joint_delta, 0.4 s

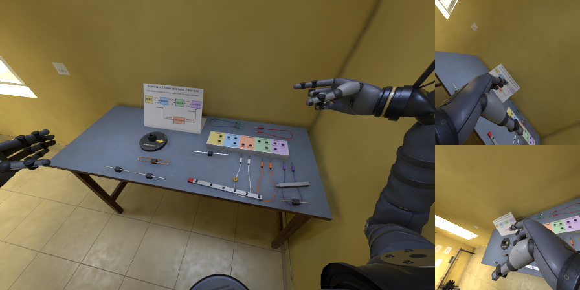R joints 18 42 37 130 -95 85 -95, 437 -295 568, 32 93 -18, 92 -35 -17, 72, tips 15 -12 123, 15 105 124, 7 43 75, -10 40 68, -21 38 61. L joints 1 29 40 130 81 -69 65, 457 317 491, 42 -90 -11, -90 -43 4, 96, tips 15 12 123, 21 -106 124, 4 -106 125, -13 -107 122, -28 -104 102. Torso joints 882. Base. Head -12 45. Camera 129 -17 755, 69 -15 -71, -21 -98 0

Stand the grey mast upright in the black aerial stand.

R502495496496504495506501t500500500i501500501m500500500r500500498l500501499
